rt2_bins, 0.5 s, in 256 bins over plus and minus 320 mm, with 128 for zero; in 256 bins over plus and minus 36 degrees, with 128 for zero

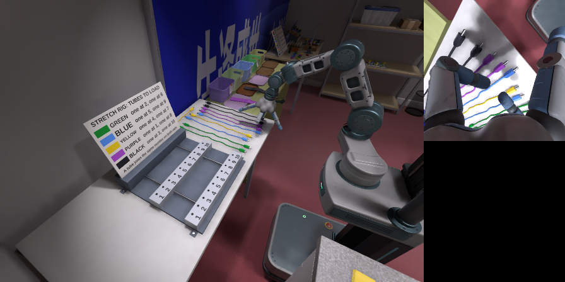R 521 -246 864, 17 -1 -99, 7 100 1, 27, tips 0 -23 127, 124 0 138, 0 23 128, -124 0 138. Base. Camera 384 711 1515, 31 -69 -66, -91 -42 1

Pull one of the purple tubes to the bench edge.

0 127 128 128 128 128 128 212 128 128 128 128 128 128 128 128 128 128 128 128 128 128 128
